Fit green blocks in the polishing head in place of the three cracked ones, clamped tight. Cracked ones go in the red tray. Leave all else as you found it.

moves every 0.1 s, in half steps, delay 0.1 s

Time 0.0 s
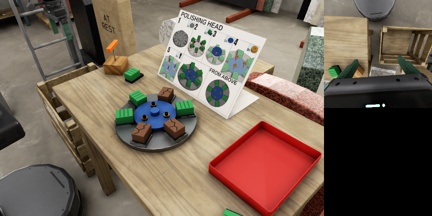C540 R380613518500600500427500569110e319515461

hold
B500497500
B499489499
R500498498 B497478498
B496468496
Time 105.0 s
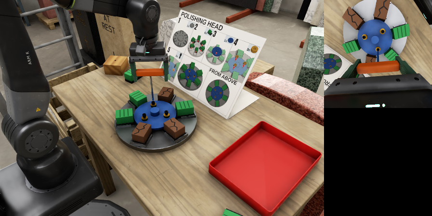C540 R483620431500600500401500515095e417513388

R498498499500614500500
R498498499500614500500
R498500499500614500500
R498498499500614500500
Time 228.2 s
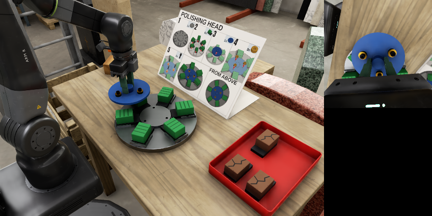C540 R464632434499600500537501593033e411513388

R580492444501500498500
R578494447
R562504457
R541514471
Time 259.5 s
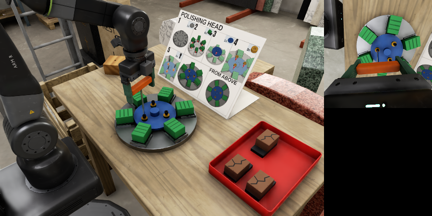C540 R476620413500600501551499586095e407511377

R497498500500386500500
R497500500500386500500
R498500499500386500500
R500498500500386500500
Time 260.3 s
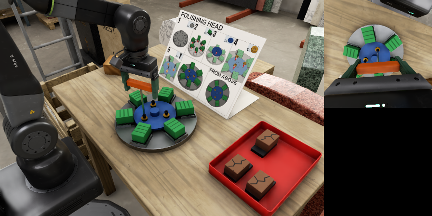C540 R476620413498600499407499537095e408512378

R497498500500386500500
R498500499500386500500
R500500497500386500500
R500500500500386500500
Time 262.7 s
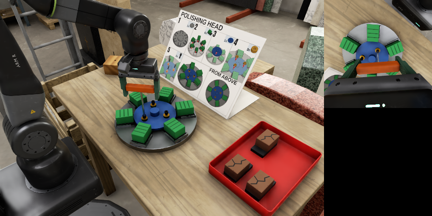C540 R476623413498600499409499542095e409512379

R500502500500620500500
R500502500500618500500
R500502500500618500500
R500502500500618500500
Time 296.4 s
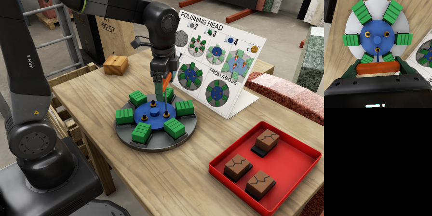C540 R495620416499600501519499598095e422514386

R497498500500386500500
R498498499500386500500
R498498499500386500500
R498500499500386500500
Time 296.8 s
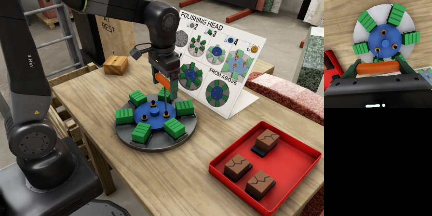C540 R495620416498600500438499578095e422514387

R498500499500386500500
R498498499500386500500
R498498499500386500500
R498498499500386500500
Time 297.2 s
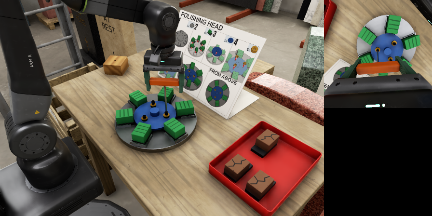C540 R495620416499600498400499504095e422514387

R498498499500386500500
R498500499500386500500
R498502499500386500500
R498502499501392498500
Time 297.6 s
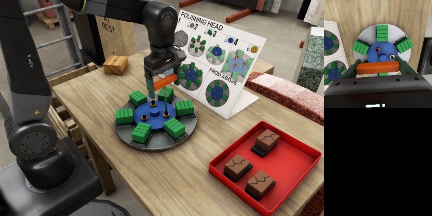C540 R495621415500600498440498420095e422514387

R497504500501418498500
R498506499500450500500
R500510500500476500500
R500514500
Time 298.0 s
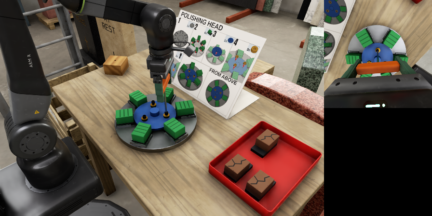C540 R495622415502600498478499402095e421514387

hold
R498502499500500500500
hold
hold
R498500499500548500500
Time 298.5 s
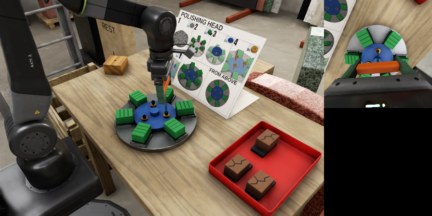C540 R495623416502600499480499402095e422514387

R500500500500598500500
R500500500499616502500
R499500502500616500500
R497500500500618500500
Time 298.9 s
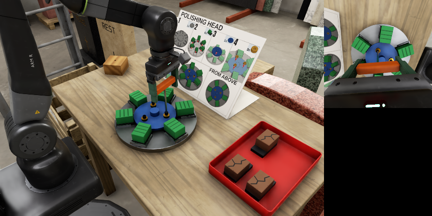C540 R495623416500600498430499429095e423515388

R500500500500618500500
R500500500500618500500
R500500500500616500500
R498500499501616498500
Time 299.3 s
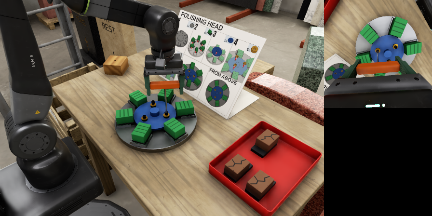C540 R495623416498600498400499510095e424515388

R500500500501618498500
R500500500500618500500
R500500500500618500500
R500500500500618500500
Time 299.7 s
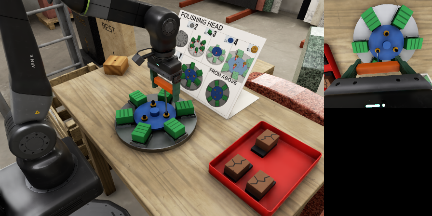C540 R495623416498600500444499583095e424515388

R500500500500616500500
R500500500500616500500
R498500499500618497500
R498500499500618497500
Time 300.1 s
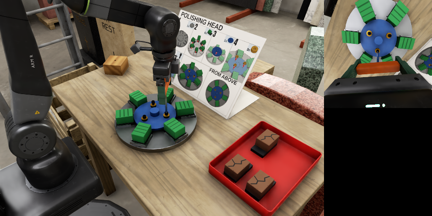C540 R495624416498600501529499596095e424515387

R498500499500616500500
R500500500500616500500
R498500499500618500500
R498500499500618500500
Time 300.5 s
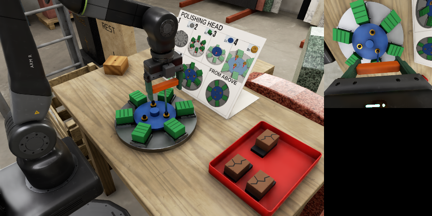C540 R495624416501600502596499528095e422514387

R498500499500618500500
R498500499500618500500
R498500499500610500500
R498492499500568500500
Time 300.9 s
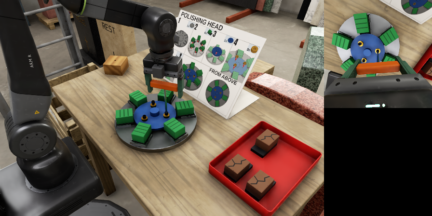C540 R495624416502600501583499444095e422514387

R498484499500516500500
R498482499500456500500
R500486500500410500500
R500492500500390500500
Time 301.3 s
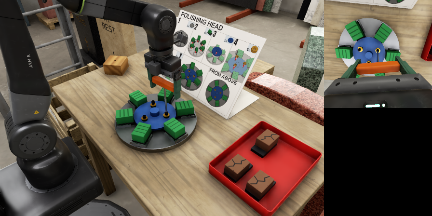C540 R495621415502600501580499440095e421514386

R500496500500386500500
R500498500500386500500
R499500502500386500500
R497500500500386500500
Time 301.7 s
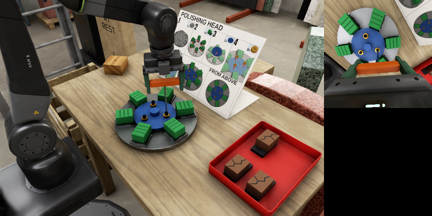C540 R495620416501600501598499519095e421514386

R498498499500386500500
R498498499500386500500
R498500499500386500500
R497500500500386500500
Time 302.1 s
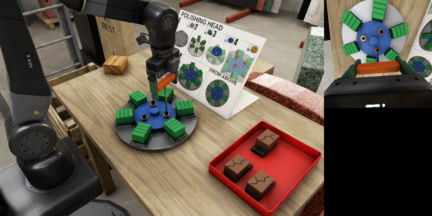C540 R495621416499600501540499592095e422514386

R499498502500386500500
R500498500500386500500
R498498499500386500500
R498498499500386500500
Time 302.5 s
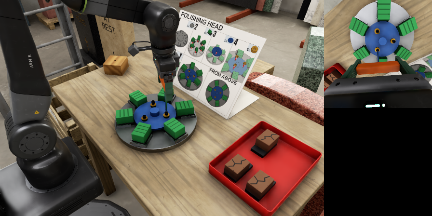C540 R495621416498600500456499590095e422514387

R497498500500386500500
R498500499500386500500
R498500499500386500500
R498498499500386500500
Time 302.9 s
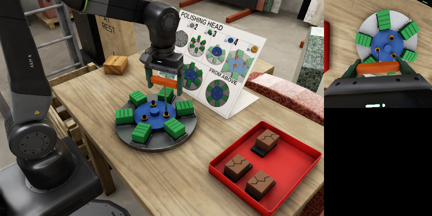C540 R495621416498600499407499536095e422514387

R498498499500386500500
R498498499500386500500
R498500499500386500500
R498502499501386498500
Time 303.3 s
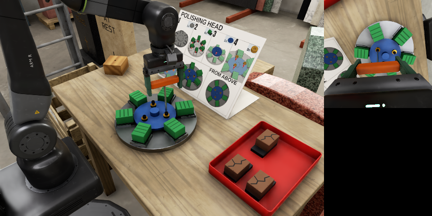C540 R495621416499600498412498453095e422514387

R498502499501390498500
R498504499500418500500
R500506500500450500500
R500510500500476500500
